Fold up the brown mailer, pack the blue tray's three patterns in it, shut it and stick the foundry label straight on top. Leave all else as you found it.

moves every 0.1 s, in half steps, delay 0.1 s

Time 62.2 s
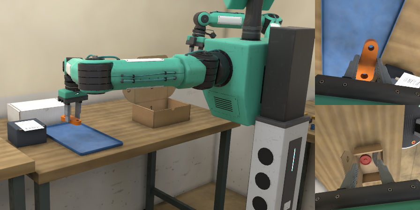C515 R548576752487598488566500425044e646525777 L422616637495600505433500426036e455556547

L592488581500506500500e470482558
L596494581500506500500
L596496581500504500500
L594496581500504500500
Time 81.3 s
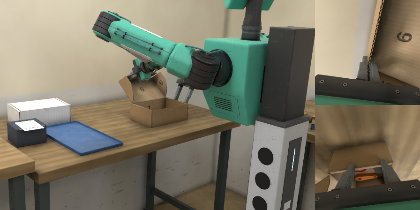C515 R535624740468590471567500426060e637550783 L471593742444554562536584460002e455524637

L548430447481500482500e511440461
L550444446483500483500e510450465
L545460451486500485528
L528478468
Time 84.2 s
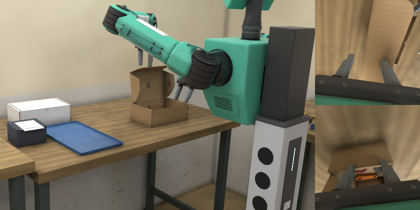C515 R535624741468590471567500426060e637550783 L493582733500600500567500426060e461520645

L563570428
R500506498 L553572440
L543574451498500498500
L533574461500500500500e493522503
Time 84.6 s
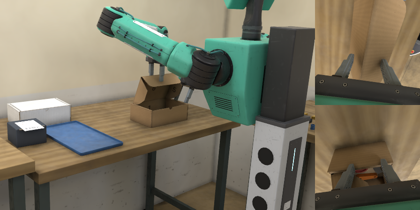C515 R535624740468590471567500426060e637550783 L504597720501600500567499426061e457524641

L525568470514500515500
L518552477531500532500
L515540482537502535500
L510536488534502528500
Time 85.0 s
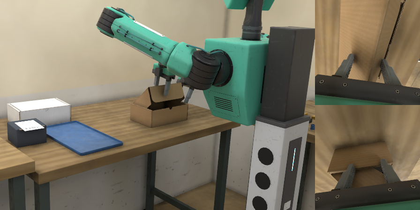C515 R535624740468590471567500426060e637550783 L509609715484597517565523428061e458522642

L508534491527500523500
L508530491519500518505
L510524488498500500500
L513520484479500480510
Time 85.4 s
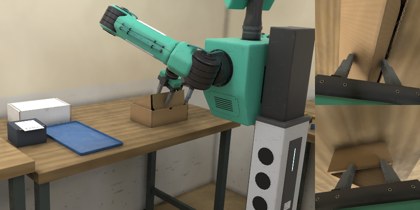C515 R535624740468590471567500426060e637550783 L511616713474592529562538431066e460523645

L513522484477500480500e490520498
L511526486486500487500e495518505
L508530489e496520510
L505530493e496522510
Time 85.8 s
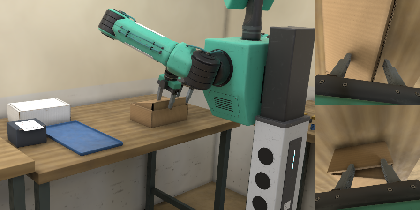C515 R535624740468590471567500426060e637550783 L513621710483597518565525428073e458526646

L503528494498500498500e497520508
L501524496497500495500
L500514498
hold
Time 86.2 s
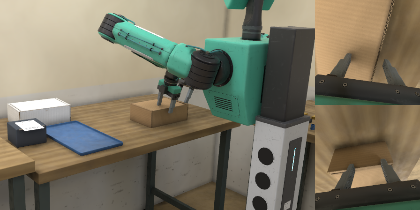C515 R535624740468590471567500426060e637550783 L514625710485597517565523428073e458529647

L500504498498500500500
hold
R502500500502502498493 L498496498
R502470513505502495500 L486454498493500493500
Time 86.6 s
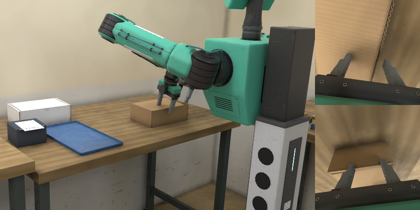C515 R535624740469590471567500426056e637550783 L513625710485597517565523428073e458529647

R500440526510502491480e491458494 L472406495491500492495
R495438528515500484500 L462392485506500503500
R493458527520500477483 L450410471521502518500e489444421
R489470529523500473500 L427450451525502521500e476466401
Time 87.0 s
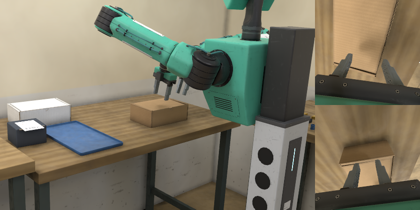C515 R534614747479596481567500426018e633540782 L505606707482596521564528428068e455519633

R487474530525500474482 L408484431519502518494e464498380
R487474530525500474500 L400502422516502515500e460524365
R489474527522500477500 L400504422514502513500e468532356
R495482515515500486500 L402502422514500513500e477538348
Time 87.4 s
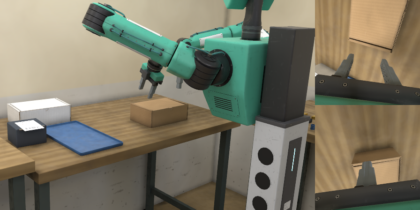C515 R531608754497600497567500426000e620531779 L484605692472590534559544432062e448521604

L402500420514500513493e489562342
L404500423514500515500e496592335
L402502422514500515500e514600334
L402502422514500513500e535600342
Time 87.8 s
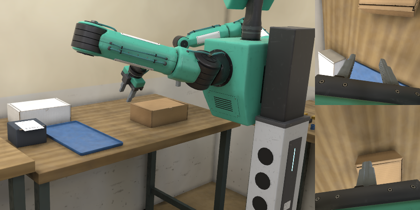C515 R531608755500600500567500426000e618530778 L463605676464583544554556437055e448539568

L402500422516500513494
L400500422516500515500
R502500500 L402502422514500515500
L402500422514500513500
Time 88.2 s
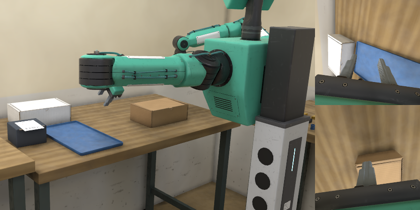C515 R531608754500600500567500426000e618530778 L441605659457573553547568444049e462557537

L402500422514502513494
L404500423514502515500e573550431
L404498423516500515500
L403498425516500513500
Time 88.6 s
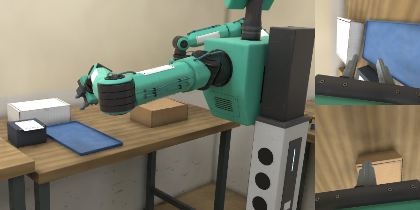C515 R531608754500600500567500426000e618530778 L419606643451562561540578452043e478568521

L404500423514500513493e542518471
L404498423514502515500e530512481
L404498423516502515500e518504489
L404498423516500513500e509500493
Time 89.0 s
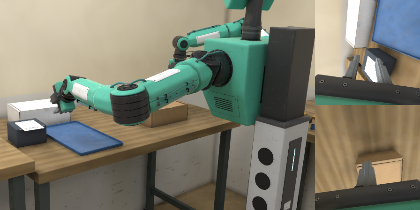C515 R531608754500600500567500426000e618530778 L397606626447550568531587461036e485571516

L411498428514500513500e500510502
L447496454e497512504
L484494485501500504500e497508504
L502496500500500502500e498500502
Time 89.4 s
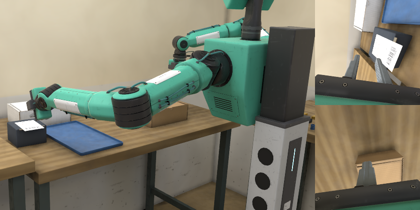C515 R531608754500600500567500426000e618530778 L384606616444542571527591467036e486573516

hold
hold
hold
hold
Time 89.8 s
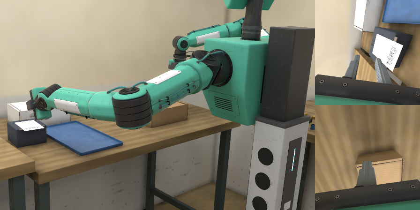C515 R531608754500600500567500426000e618530778 L384606616444542571526591467036e486573516

R504498501 L506496503
R508498501 L508494503
hold
hold
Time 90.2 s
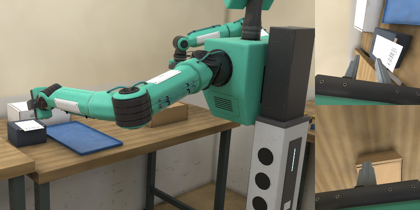C515 R532608755500600500567500426000e619530778 L385606617444542571526591467036e486573516

hold
B498500500
B488500500
R504498501 B474500500
B464500500
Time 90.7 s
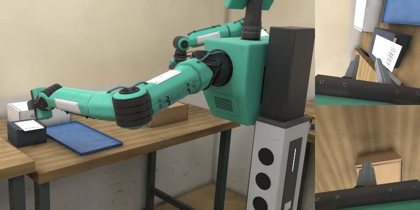C515 R533609753500600499567499426000e622530774 L386606615444543571527590467036e490573512

B466500500
B478500500
R495506507
hold
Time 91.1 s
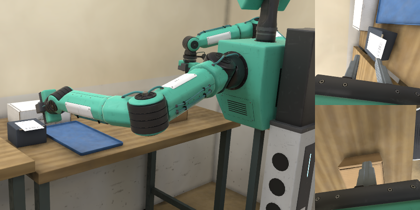C515 R543607742499600500567501426000e629530767 L397605604444542571526591468036e496572505

hold
hold
hold
hold
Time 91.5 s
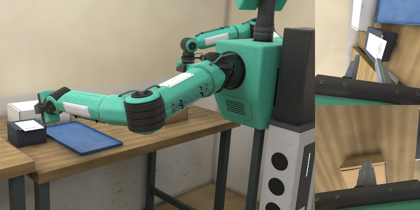C515 R541608744500600500567500426000e629530767 L395606606444542571526591467036e496573505

hold
hold
hold
hold
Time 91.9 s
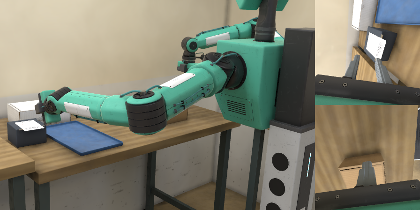C515 R541608744500600500567500426000e629530767 L395606606444542571526591467036e496573505

R484504520 L497532508
R464512543 L488566520
R455518551 L478576531
R457516547e462512496 L474564534e445480539
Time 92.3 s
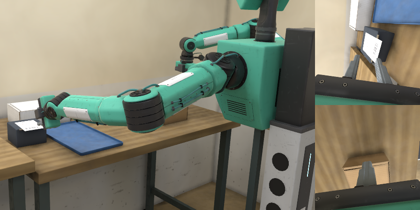C515 R536610750500600500567500426000e624533767 L393615609444542571526591467036e490571509

R477508528e474504496 L479538529e451478538
Re490502498 L484516524e462482530
L494502513e476490520
L499498504500500500464e488494510
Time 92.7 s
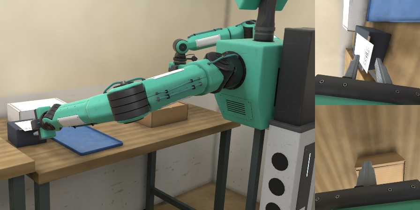C515 R532612755500600500567500426000e621534767 L388623615444542571526591467036e483568515

Le498498502
hold
hold
L506496499
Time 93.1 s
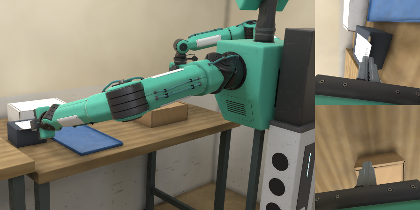C515 R532611755500600500567500426000e622534767 L388623615444542571526591467001e483568515

L507476497
L509452495
L519424497498500500500
L527404507e521492481
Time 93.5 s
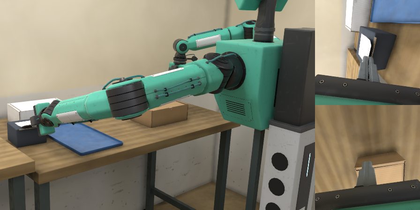C515 R532612755500600500567500426000e622534767 L388616615444542571526591467000e485564513

L538422529500498500500e512500490
L546454552500496500500e498498502
L555480568e486498512
L565484580500498500500e479498519
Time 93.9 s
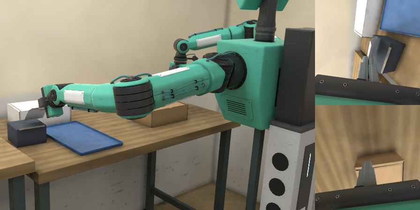C515 R532611755500600500567500426000e621534767 L397603622443543570527590467000e486564512

L576486590502496500500
L579484595502496500500
L579484597500496500500
L579488597500496502500
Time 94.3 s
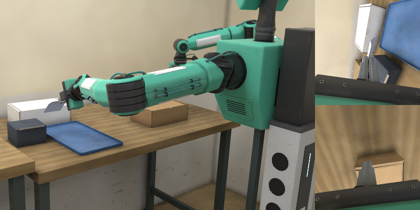C515 R532611755500600500567500426000e621533767 L413600641441543569528590468000e478562519

L580488599502496502500
L580492599
L581492597500498498500e435474594
L576494590e443498596
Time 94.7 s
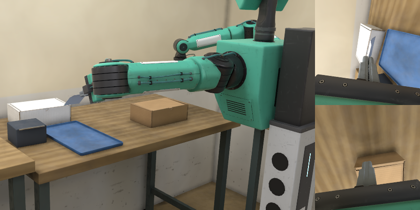C515 R532611755500600500567500426000e621533767 L429599663439542568528591468000e465554537

L569496583500500500500e452520593
Re498502500 L560496573e461534585
L556498564e471540576
L553498558e477548575
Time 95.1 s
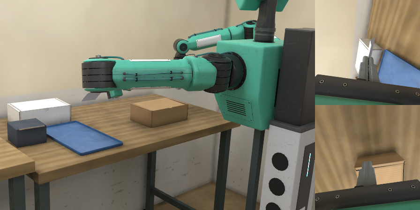C515 R532611755500600500567500426000e621533767 L444598680439542567528591468000e456560555

L548498553e484564568
L540498541e491558555
L531498530e490510547
L528496523e486448548
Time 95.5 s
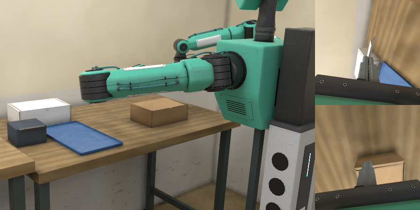C515 R532612755500600500567500426000e621533767 L453599690439543567529590468000e454569567

L527496521500500500500e485412552
L527496521e490396559
L525498519e497396562
L523498518e501426555
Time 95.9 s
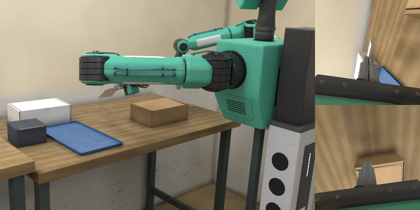C515 R532612755500600500567500426000e621533767 L458599695439542567528591468000e452549579

L531498522500500500500e501466555
L562502539e500490585
L594504557e504500620
L611504562e513504638
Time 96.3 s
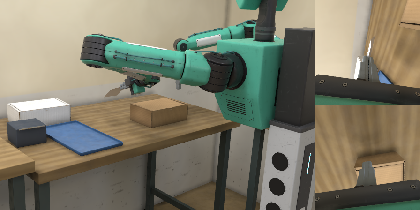C515 R532611755500600500567500426000e621533767 L468599702439542567528591469000e452544596

L616504556e525506640
L617502551e535510638
L617502549e540514631
L617502549e551516628
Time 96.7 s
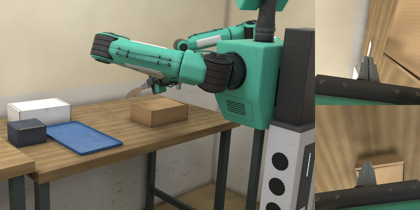C515 R532612755500600500567500426000e622533767 L493600714439542567528591468000e459546626

L606504545e557504615
L562502527e541492570
L521498506
hold
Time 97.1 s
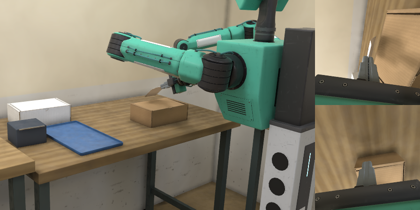C515 R532612755500600500567500426000e621533767 L511601722439542567528591468000e468545642

hold
hold
hold
R500498498 L498500498
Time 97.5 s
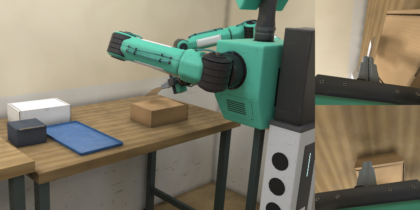C515 R532612755500600500567500426000e622533767 L510601721439543567528591468000e468545642

L497500495
hold
L501498496
R500498498
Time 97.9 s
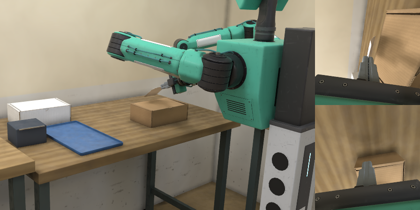C515 R532612755500600500567500426000e621533767 L510601721439543567528591468000e467545641

hold
R483498483 L507512493e507496509
R451498457 L519536481502500500500e522486528
R427502439 L522550475504500503500e532484540
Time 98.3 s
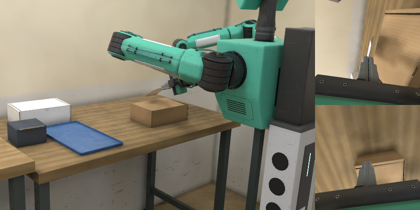C515 R527611751500600500567500426000e616533765 L512605719439542567528591469000e469544644

R420504434 L520548477503500505500e526498537
R422508432 L516538480505500505500e521514530
R425514430 L515534484505500505500e520518528
R437524439 L513532486505500505500e525506531
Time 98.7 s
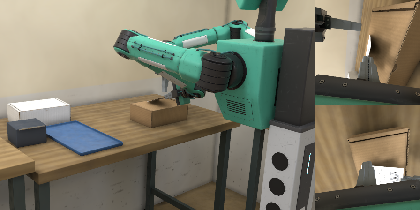C515 R510614737500600500567500426000e597535758 L515614715438537569525593472000e475545651

R453532453 L510528490505500505500e524504528
R472536473 L507520493e513508517
R488534490
R499530496
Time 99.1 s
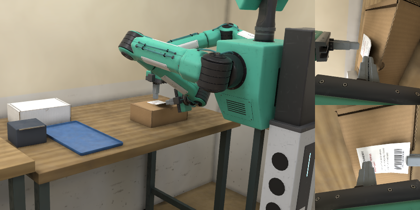C515 R503621731500600500567500426000e589539754 L517619714437534570523594474000e478546656

R502522498
R502514498
hold
L503498496500500500514
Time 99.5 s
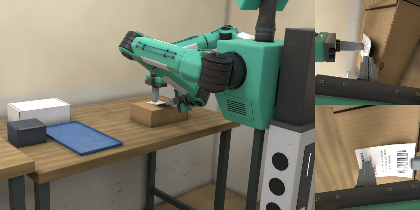C515 R503624731500600500567501426000e588541754 L517618714437534570523594474000e478546656

L505492495e509486506
L515486482e522464516
L530482467497500495500e535448522
R502498498 L550474458493500493526e550432529
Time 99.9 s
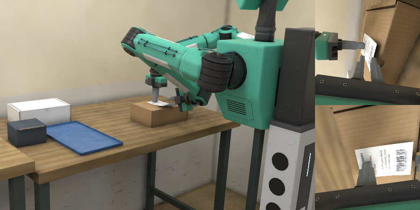C515 R503624731500600500567500426000e588541754 L520616710438536570524593473014e483539659

R504482499 L568460457493500493500e573416537
R517474485 L563462466494500497500e572428533
R537478460 L534480481e540464517
R538502456 L509494493
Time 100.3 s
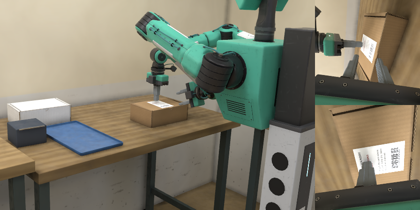C515 R507620727499600500567500426000e591538755 L531610704439540568526592470040e495526665

R521528475
R506534491
R502518498
R503500496
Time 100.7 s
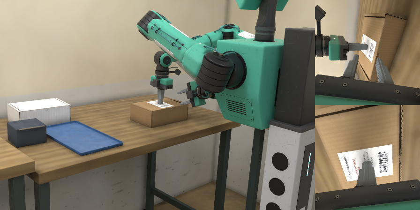C515 R509624724499600500567501426000e591539756 L531610703439540568527592470040e495526665

R505480495
R515470482e506480499
R535478461e510476500
R540504456
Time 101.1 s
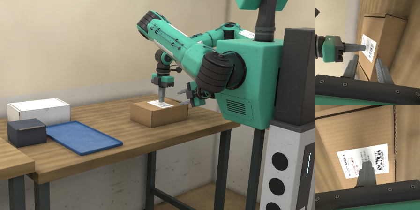C515 R513620720499600500567500426000e593535756 L531610704439540568527592470040e495526665

R523530473
R508534491
R500518498
R504490503500500498510
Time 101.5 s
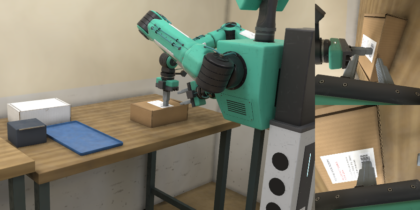C515 R516624717499600500567501426000e593537756 L531610703439540568527592470040e495526665

R510452510500500498507
R524424526500500500526e542460513
R539422543e559460520
R547432555500500500540e569470524
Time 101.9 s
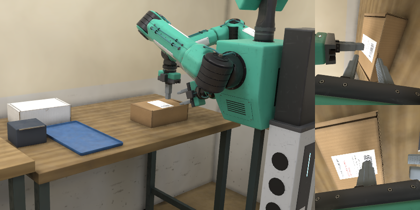C515 R520612722500600500567500426008e601530759 L531610703439540568527592470040e495526665

R551438559500500500540e571476522
R549440559500500500540e572478520
R549440557500500500522e570480516
R539452545
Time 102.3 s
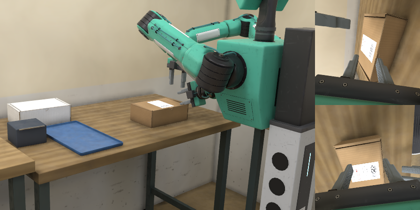C515 R531599735499600500567500426070e617525763 L531610704439540568527592470040e495526665

R519476521
hold
R499500496
hold
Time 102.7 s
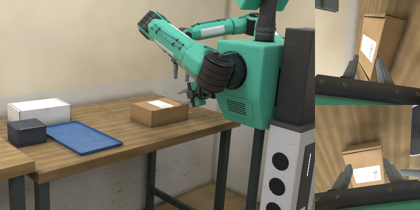C515 R533596738500600500567500426070e621524764 L531610704439540568527592470040e495526665

hold
hold
hold
hold
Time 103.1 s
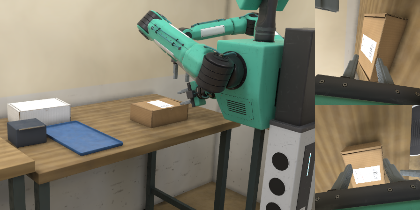C515 R533596738500600500567500426070e621524764 L531610704439540568526592470040e495526665

hold
hold
hold
hold
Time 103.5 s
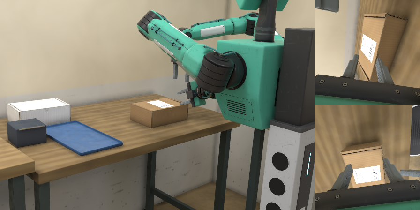C515 R533596738500600500567500426070e621524764 L531610704439540568527592470040e495526665

hold
